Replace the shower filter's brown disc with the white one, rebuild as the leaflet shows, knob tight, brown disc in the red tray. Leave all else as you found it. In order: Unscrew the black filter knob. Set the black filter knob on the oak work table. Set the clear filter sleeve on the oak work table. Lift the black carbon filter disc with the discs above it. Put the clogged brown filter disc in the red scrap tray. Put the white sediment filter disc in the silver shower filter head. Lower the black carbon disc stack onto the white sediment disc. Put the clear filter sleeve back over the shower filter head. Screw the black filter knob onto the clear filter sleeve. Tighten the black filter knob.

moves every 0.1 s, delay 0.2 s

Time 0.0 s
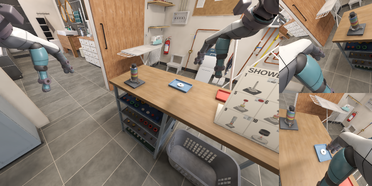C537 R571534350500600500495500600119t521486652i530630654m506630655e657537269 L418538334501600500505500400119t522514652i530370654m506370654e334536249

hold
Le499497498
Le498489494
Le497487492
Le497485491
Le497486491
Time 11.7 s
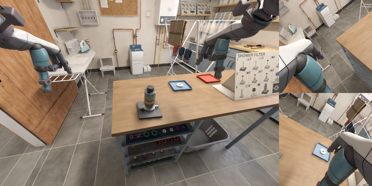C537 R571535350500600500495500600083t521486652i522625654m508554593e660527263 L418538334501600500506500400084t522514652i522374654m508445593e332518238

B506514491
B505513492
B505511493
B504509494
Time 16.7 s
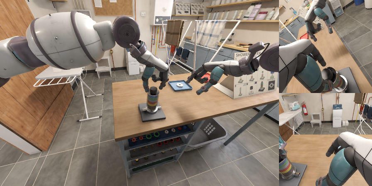C537 R565558348443582495491500600049t522510653i522605655m508554593e669534236 L515557343500600500405500468031t522477653i522407655m508446593e382521307

hold
hold
hold
L500500501t500496500i500503500
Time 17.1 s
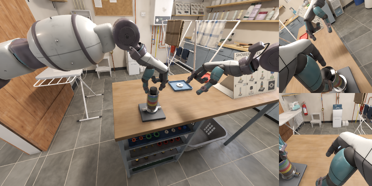C537 R565558348443582495491500600049t522510653i522605655m508554593e669534236 L515558343500600500405500468031t522477653i522407655m508446593e382522307

L500501501t500494500i500505500
hold
Lt500496500i500505500
Lt500496500i501504500
Li501505500
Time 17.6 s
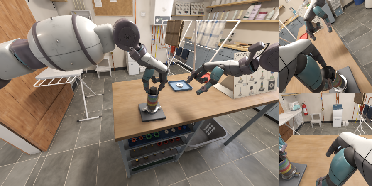C537 R565558348443582495491500600049t522510653i522605655m508554593e669534236 L515558344500600500405500468023t522472653i522411655m508446593e382522307

Lt499496500i500504500
Lt500501500i500504500
Lt500497499i500503499
Lt501489497i501510497m500500497
Li501510498m500501496
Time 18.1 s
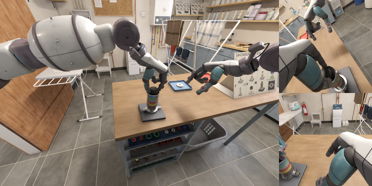C537 R565558348443582495491500600049t522510653i522605655m508554593e669534236 L515558344500600500405500468019t521470653i523416655m508446593e382522307

Lt500488498i501510498
Lt501488498i502511498m500500496
L500501500500499500500t501486497i502512497m500500496e499496499
L500500500500492500500t501484497i502514497
L500500500500483501500t501483496m500499497
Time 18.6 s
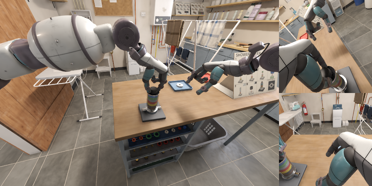C537 R565558348443582495491500600049t522510653i522605655m508554593e669534236 L515558344500600500405500468016t522468653i523418654m508446588e381522307

L500500501500474501500t502482496i502515496
L500501501501468500500
L500501500501465500500t503481495i502517495m500500498e507477500
L500500500501465501500
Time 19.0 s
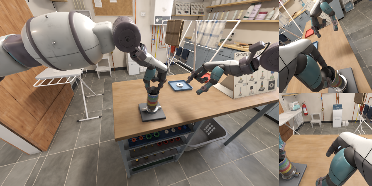C537 R565558348443582495491500600049t522510653i522605655m508554593e669534236 L515558343500600499414500449016t520468653i524418655m508445584e381518306

L500500500500469501500t503480494i502519494
L499500500500476501500t503479494i503521494m500500499
L499500500500486501500
Lt503477493i504522493m500500498
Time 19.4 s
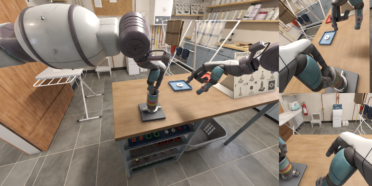C537 R565558348443582495491500600049t522510653i522605655m508554593e669534236 L515558344501600500446500416015t521467653i523418654m508445582e385510307

hold
Lt503476493i503524492m500499498
hold
Lt501487497i501513497
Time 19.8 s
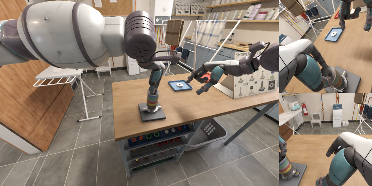C537 R565558348443582495491500600049t522510653i522605655m508554593e669534236 L515558344500600500457500410015t522466653i524418654m508445581e387508308

L500500499t499500500i501500500m500501501
L501500499t500501500i501499500
L503500498
L507500497t500501500i501500500e506494502
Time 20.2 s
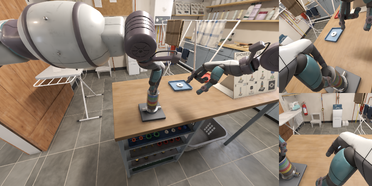C537 R565558348443582495491500600049t522510653i522605655m508554593e669534236 L515558344500600500456500410016t522467653i523417655m508444580e387508308

L512499495t500501500i500499500
L511499490t500505500i499495500m500500501
L504500484t500506500m500501506
L487500490i498496500m500500507
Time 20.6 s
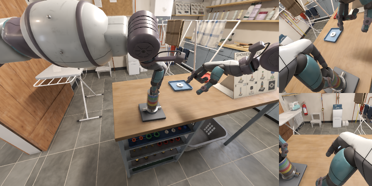C537 R565558348443582495491500600049t522510653i522605655m508554593e669534236 L518558342500600500456500410017t522468653i524416655m508445581e390506308

L467499506m500500508
L467500523m500500506e470507485
L485501534m500500505e490505496
L514501524i499506499e517499510
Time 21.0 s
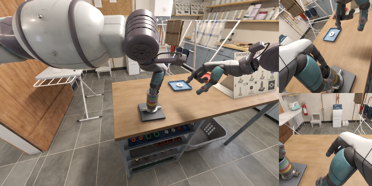C537 R565558348443582495491500600049t522510653i522605655m508554593e668534236 L514557339500600500456500410027t522474653i523407655m508446588e386507307

L539501502i500501500e534496519
L537499480e530490514
L515498467
L483499476t503494500
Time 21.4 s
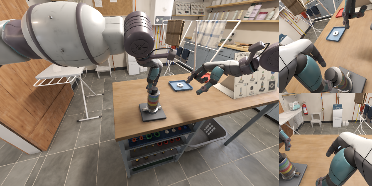C537 R565558348443582495491500600049t522510653i522605655m508554593e669534236 L518558346500600499456499410033t517481653i522410655m508446592e392507310

L460500498t500498500
L463501521e469508484
L486501534t499500500e491504496
L516500524i500506499e517498510
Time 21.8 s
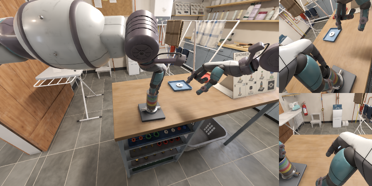C537 R565558349443582495491500600049t522510653i522605655m508554593e669534236 L514558340500600500456500410028t522474653i523406655m508446593e386508307

L540500502i500501500e535495519
L536500479e528492514
L514500467t506494500
L484498476t504494500
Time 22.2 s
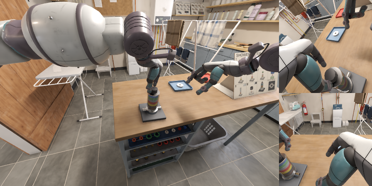C537 R565558349443582495491500600049t522510653i522605655m508554593e669534236 L516558348500600499456499410032t516480653i522410655m508446593e389508308

L461500498t501499500
L464500521e469507484
L485502534
L516501524i500507499
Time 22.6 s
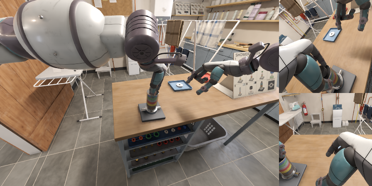C537 R565558349443582495491500600049t522510653i522605655m508554593e668534236 L514558340500600500456500410028t522474653i523406655m508446593e386508307

L540501502i500502500
L537500479e528491514
L514499467i500499500e508490502
L483499476t503494500e482495489
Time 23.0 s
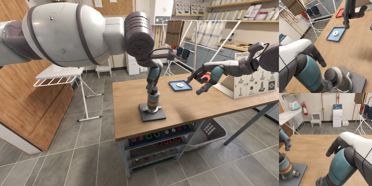C537 R565558348443582495491500600049t522510653i522605655m508554593e669534236 L516558348500600499456499410032t516480653i522410655m508446593e389509308

L460500498t501498500e464505481
L464500521
L486501534i499505500
L516501524t500501500i499507500
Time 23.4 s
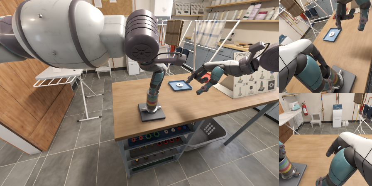C537 R565558349443582495491500600049t522510653i522605655m508554593e668534236 L514557340500600500456500410028t522474653i523405655m508446593e386507307

L539500502i500502500e534493518
L536500479
L514499467t505493500
L484500476i500499500
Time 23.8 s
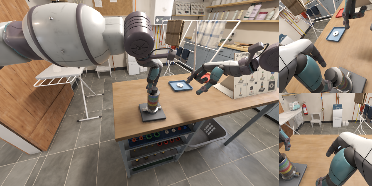C537 R565559348443582495491500600049t522510653i522605655m508554593e669534236 L516558348500600499456499410032t517480653i522410655m508446593e389508308

L461500499e464505481
L464500521t500500499e469507484
L485501534e491505496
L516501524t500501500i499506499e517501511
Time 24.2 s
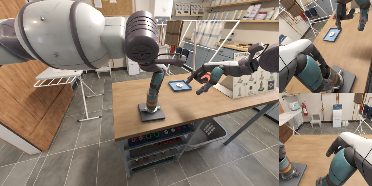C537 R565558349443582495491500600049t522510653i522605655m508554593e669534236 L514558340500600500456500410028t521474654i523406655m508446593e386508307

L539501502e536495519
L537499479i500501500e528491514
L514500467501500500500t505493500e508494503
L483499476t503494500e483498490
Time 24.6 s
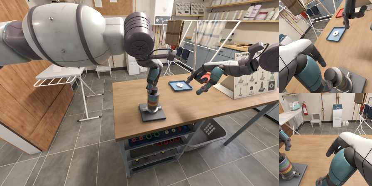C537 R565558349443582495491500600049t522510653i522605655m508554593e669535236 L518558346500600499456499410034t517482653i522410655m508446593e392507310

L460500498t501498500e465505481
L464500521e469507484
L486502534
L516501525i499506499
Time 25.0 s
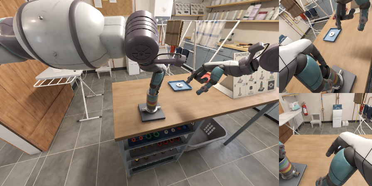C537 R565558349443582495491500600049t522510653i522605655m508554593e669534236 L514558340500600501456501410028t522474653i523406655m508446593e386507307

L539501502t500501500i500501500
L536500479e530491514
L514500466t506494500e509490502
L484499476
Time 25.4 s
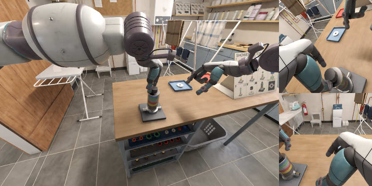C537 R565559349443582495491500600049t522510653i522605655m508554593e669534236 L518558346500600499456499410033t517481654i522410655m508446593e392508310

L461499498t500498500
L464500521
L486502534t499500500i499505499e491507497
L516501524i500506499e518500511
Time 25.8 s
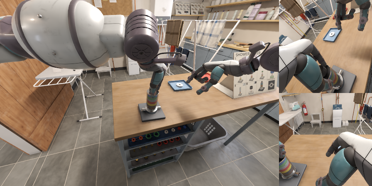C537 R565558348443582495491500600049t522510653i522605655m508554593e668534236 L514557340500600501456501410028t522474653i523405655m508446593e385507307

L540499502e535494519
L536500479i499500500e530491514
L514500467t506494500e509493503
L483500476e483498490
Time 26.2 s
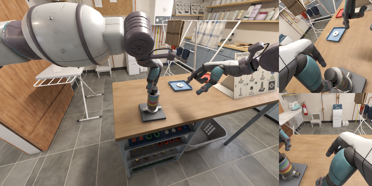C537 R565558349443582495491500600049t522510653i522605655m508554593e669534236 L516558348500600499456499410032t516480653i522410655m508446593e389508308

L461499498e465504481
L464499516
L487500520i500505500
L510500511i501507500
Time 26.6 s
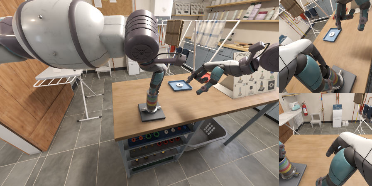C537 R565558349443582495491500600049t522510653i522605655m508554593e669534236 L514557340500600501456500410029t522474654i522405655m508446593e386507307

L519500501
L514499496i500501500
L506499497
Li500499500
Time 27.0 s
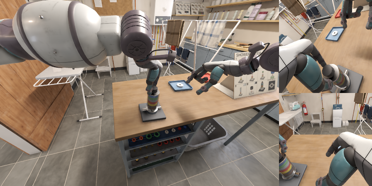C537 R565558348443582495491500600049t522510653i522605655m508554593e669534236 L513557344500600499456500410026t522474653i522410655m508446593e386508307

hold
hold
hold
hold
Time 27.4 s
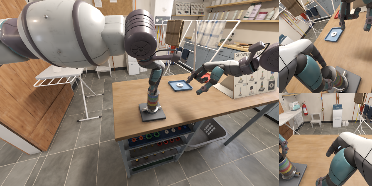C537 R565558348443582495491500600049t522510653i522605655m508554593e669534236 L515557344500600500456500410026t522474653i522410655m508446593e388508308

L508500496
L515500491
L513500485e509494504
L500500484
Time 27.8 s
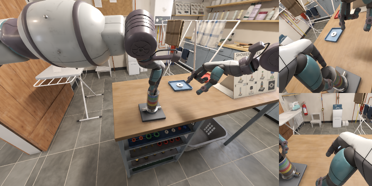C537 R565558348443582495491500600049t522510653i522605655m508554593e669534236 L517557343500600500456500410026t522474653i522410655m508446593e390507309

L477500497
L463501514
L475502530e481508491
L499502532i499507499e504501503
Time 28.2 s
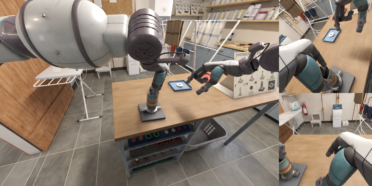C537 R565558349443582495491500600049t522510653i522605655m508554593e668534236 L516557339500600500456500410026t522474653i522409655m508446593e387507308

L529501514
L542500490i500501500
L527500471
L500499469e495493496
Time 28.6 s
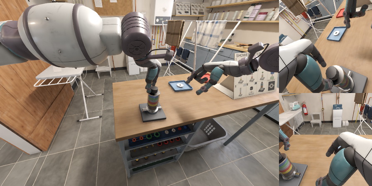C537 R565558349443582495491500600049t522510653i522605655m508554593e669534236 L514558349500600499456499410028t519476653i522410655m508446593e388509307

L470500487
L458499510
L474501528
L501502532i499507499
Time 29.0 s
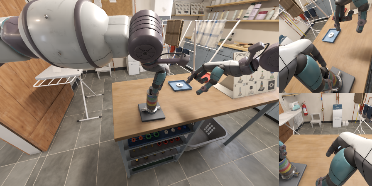C537 R565558349443582495491500600049t522510653i522605655m508554593e668534236 L516558339500600500456500410026t522474654i522409655m508446593e388506308

L530501514e528497516
L542500490i500501500e535489517
L526499471
L500500468
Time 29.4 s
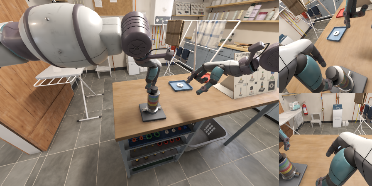C537 R565558348443582495491500600049t522510653i522605655m508554593e669534236 L516558348500600499456499410032t516480653i522410655m508446593e391508309

L471500487
L458500510e465507481
L474500529e481506490
L500501532i499506499e506503504
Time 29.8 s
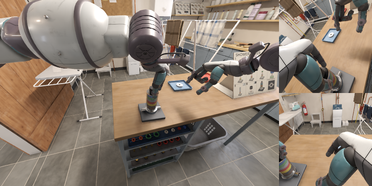C537 R565558349443582495491500600049t522510653i522605655m508554593e669534236 L514558340500600501456500410028t522474654i523406655m508446593e384508306

L530501513e528497516
L542500490e536492518
L527500471e520492509
L500499469t506492499e497495497
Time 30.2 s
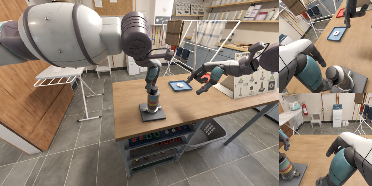C537 R565558349443582495491500600049t522510653i522605655m508554593e669534236 L514558349500600499456499410028t519476654i522410655m508446593e388509307

L470500486t501497500e471503485
L458500510e464508481
L474501529t499501500e480507490
L500502532
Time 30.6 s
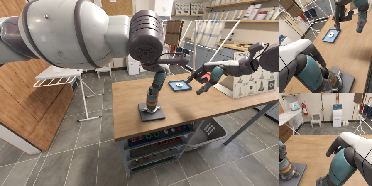C537 R565558349443582495491500600049t522510653i522605655m508554593e668534236 L516558339500600500456500410026t522474653i522410655m508446593e388507308

L530500514
L542500490
L526499471
L500499468t506491500e496495497
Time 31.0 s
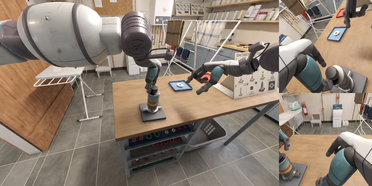C537 R565558348443582495491500600049t522510653i522605655m508554593e669534236 L514558348500600499456499410029t519477653i522410655m508446593e388508307

L471500486t502496500e471498484
L458500510t500499500
L474501529
L500502533
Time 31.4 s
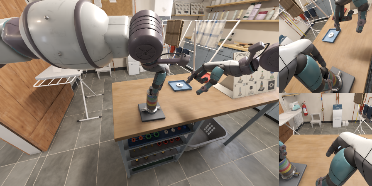C537 R565558349443582495491500600049t522510653i522605655m508554593e668534236 L516558339500600500456500410026t522474653i522410655m508446593e388507308

L530500514e528497516
L542500490e537491518
L527499470e521491509
L500499468t507492500e495496497
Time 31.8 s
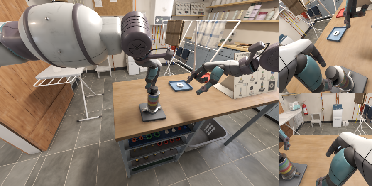C537 R565558348443582495491500600049t522510653i522605655m508554593e669534236 L514558349500600499456499410029t518477653i522410655m508446593e388509307

L470500487t502497500e471503485
L458500510e462506480
L474501529
L500502532
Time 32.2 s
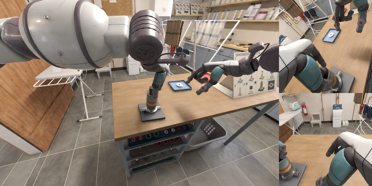C537 R565558349443582495491500600049t522510653i522605655m508554593e668534236 L516558339500600500456500410026t522474653i522410655m508446593e388507308

L530500514
L542500490e537491518
L526500471e520489508
L499500469t504491499
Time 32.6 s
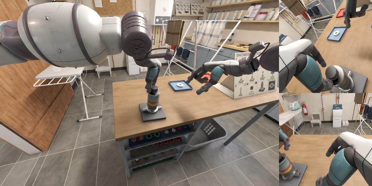C537 R565558348443582495491500600049t522510653i522605655m508554593e669534236 L514558349500600499456499410029t519477653i522410655m508446593e388509307

L470500486
L458499510t500499500
L474500529t499501500
L501501531e505503504
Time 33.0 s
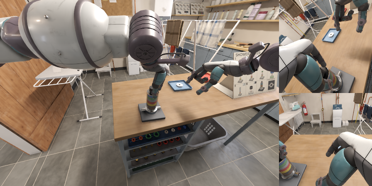C537 R565558349443582495491500600049t522510653i522605655m508554593e668534236 L516558339500600500456500410026t522474653i522410655m508446593e388507308

L531500513e528493515
L542499492
L525499481t503497500
L500498485t504491500
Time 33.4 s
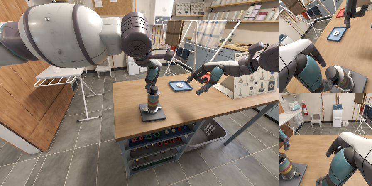C537 R565558349443582495491500600049t522510653i522605655m508554593e669534236 L514558349500600499456499410029t518477653i522410655m508446593e388509307

L483498494t501497500
L482498501
L490499504t500501500
L498500502
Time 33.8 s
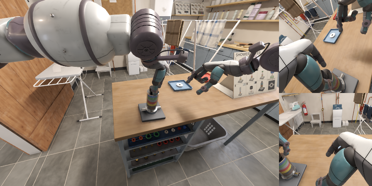C537 R565558348443582495491500600049t522510653i522605655m508554593e669534236 L518557343500600500456500410025t522474653i522410655m508446593e390507309

hold
hold
hold
hold
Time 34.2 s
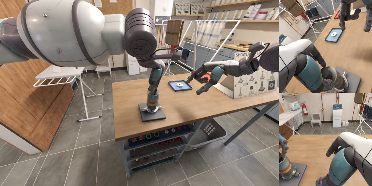C537 R565558348443582495491500600049t522510653i522605655m508554593e669534236 L515557344500600500456500410026t521474653i522410655m508446593e387508308

Lt500498500i500502500
L500500500t500495500i501505500
hold
Lt500496500i501505500
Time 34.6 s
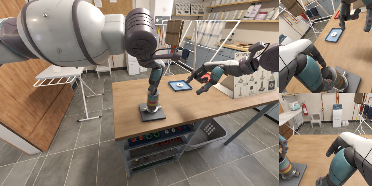C537 R565558348443582495491500600049t522510653i522605655m508554593e669534236 L515557344500600500456500410025t522474653i522411655m508446593e388508308

Lt500496500i500505500
Li500505500
Lt499500500i500501500
Lt500495499i501506499m500500499
Lt501490497i502511497m500501496
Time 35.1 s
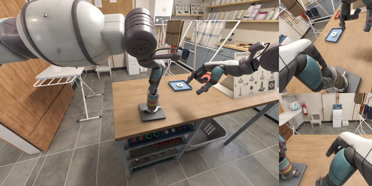C537 R565558348443582495491500600049t522510653i522605655m508554593e669534236 L515557344500600500456500410017t522469653i523416655m508446593e388508308

Lt501486497i502514496
Lm500500496
L500500499500499500500t501487497i502514496m500500496
L500499499500493500500m500500496
